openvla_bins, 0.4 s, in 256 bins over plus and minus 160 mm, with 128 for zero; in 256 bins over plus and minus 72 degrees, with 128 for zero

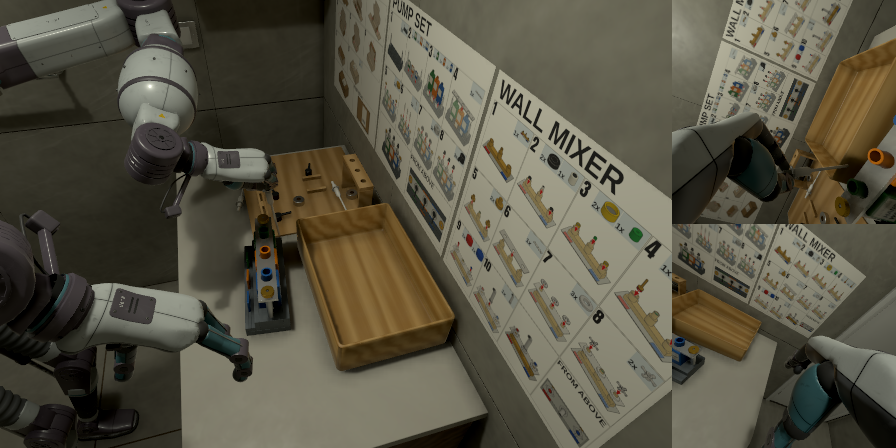R -195 178 534, -2 72 69, 99 -7 10, 119, tips 21 -14 152, 30 130 154, 6 130 154. L -155 -89 922, 21 17 96, -96 21 17, 0, tips 22 -43 154, 24 -70 155, 9 -56 78. Camera 1711, 2 -72 -69

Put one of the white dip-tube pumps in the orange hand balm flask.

128 128 128 128 128 128 255 128 128 128 128 128 128 128 128 128 128 144 85 149 135 147 0 128 128 128 128 128 128 128 128 128
